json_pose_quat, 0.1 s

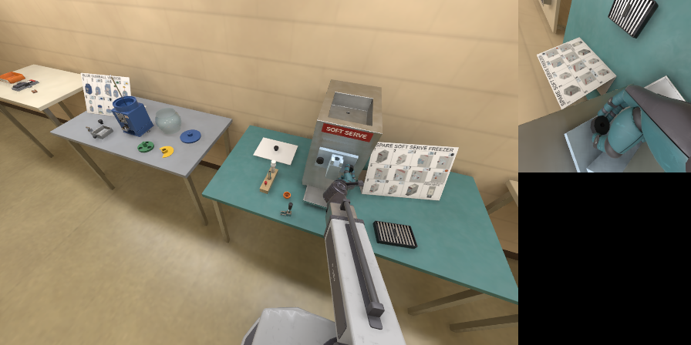R 765 41 268, 99 7 12, 14 -51 -85, 28, tips 15 24 122, 25 68 123, 5 67 122, -8 28 66, -17 31 57. Base. Head 21 48. Camera 27 200 961, 62 24 -75, 36 -93 0
{"arm": {"position": [0.765, 0.041, 0.268], "rotation": [0.392, -0.587, 0.305, -0.639], "gripper": 0.028, "thumb": [0.015, 0.024, 0.122], "index": [0.025, 0.068, 0.123], "middle": [0.005, 0.067, 0.122], "ring": [-0.008, 0.028, 0.066], "little": [-0.017, 0.031, 0.057]}, "base": [0.000, 0.000, 0.000], "head": [0.370, 0.846]}

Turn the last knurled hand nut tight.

{"arm": {"position": [0.764, 0.041, 0.268], "rotation": [0.338, -0.621, 0.233, -0.668], "gripper": 0.029, "thumb": [0.015, 0.024, 0.121], "index": [0.025, 0.069, 0.123], "middle": [0.005, 0.069, 0.122], "ring": [-0.008, 0.027, 0.065], "little": [-0.016, 0.030, 0.058]}}
